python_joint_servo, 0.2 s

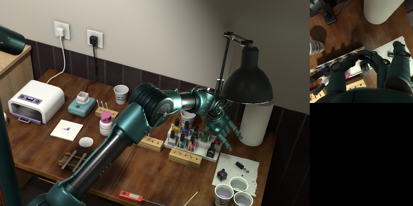R joints -19 53 70 -2 32 88, 788 275 98, 40 17 -90, 39 -92 0, 8, tips 0 -14 143, 35 83 143, 12 12 145, -12 12 145, -35 81 144. Camera -64 -776 1299, 35 69 -63, 91 -41 6
arm.servo_j([-0.331, 0.921, 1.217, -0.036, 0.558, 1.527])
arm.gripper.move(0.008)
arm.move_thumb(0.000, -0.014, 0.143)
arm.move_index(0.035, 0.083, 0.143)
arm.move_middle(0.012, 0.012, 0.145)
arm.move_ring(-0.012, 0.012, 0.145)
arm.move_little(-0.035, 0.081, 0.144)

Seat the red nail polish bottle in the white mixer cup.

arm.servo_j([-0.379, 0.945, 1.207, 0.091, 0.558, 1.689])
arm.gripper.move(0.000)
arm.move_thumb(0.000, 0.007, 0.133)
arm.move_index(0.035, 0.081, 0.144)
arm.move_middle(0.012, -0.004, 0.138)
arm.move_ring(-0.012, -0.005, 0.138)
